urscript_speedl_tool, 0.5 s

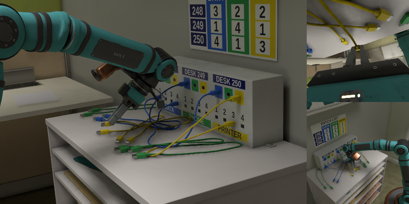R -148 379 1365, -69 71 -11, 15 0 -99, 14. Camera 436, -1 24 97, 100 6 0

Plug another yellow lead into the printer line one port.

speedl(in_tool([-0.040, 0.046, -0.120, 0.80, -0.15, 0.81]), a=5)
rq_move(254)
